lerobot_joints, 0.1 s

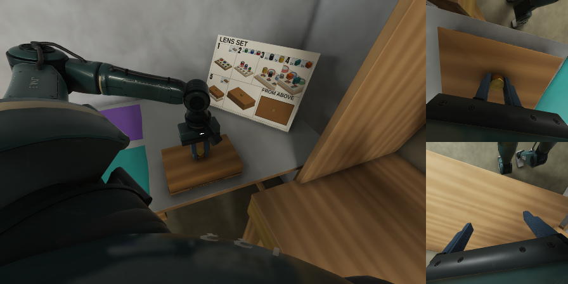R joints 126 70 -114 138 -75 89 -115, 297 -250 1070, 0 -1 -100, 0 100 -1, 110. L joints 87 78 -105 120 81 -76 105, 354 339 921, -1 -1 -100, -87 49 1, 27. Torso joints 441. Base. Head 41 46. Camera 90 54 1371, 52 46 -72, 66 -75 0
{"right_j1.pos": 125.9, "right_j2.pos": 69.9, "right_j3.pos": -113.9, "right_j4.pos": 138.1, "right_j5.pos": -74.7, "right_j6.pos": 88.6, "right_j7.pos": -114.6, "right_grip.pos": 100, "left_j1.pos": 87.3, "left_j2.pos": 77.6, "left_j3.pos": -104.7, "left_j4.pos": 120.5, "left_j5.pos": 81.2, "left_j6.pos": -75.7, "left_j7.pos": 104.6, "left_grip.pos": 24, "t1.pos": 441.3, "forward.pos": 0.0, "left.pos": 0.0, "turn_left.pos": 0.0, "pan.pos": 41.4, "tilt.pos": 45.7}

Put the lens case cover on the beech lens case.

{"right_j1.pos": 126.0, "right_j2.pos": 69.9, "right_j3.pos": -113.9, "right_j4.pos": 138.1, "right_j5.pos": -74.6, "right_j6.pos": 88.6, "right_j7.pos": -114.6, "right_grip.pos": 100, "left_j1.pos": 87.3, "left_j2.pos": 77.8, "left_j3.pos": -104.6, "left_j4.pos": 120.6, "left_j5.pos": 81.3, "left_j6.pos": -75.9, "left_j7.pos": 104.5, "left_grip.pos": 0, "t1.pos": 441.6, "forward.pos": 0.0, "left.pos": 0.0, "turn_left.pos": 0.0, "pan.pos": 41.4, "tilt.pos": 45.7}
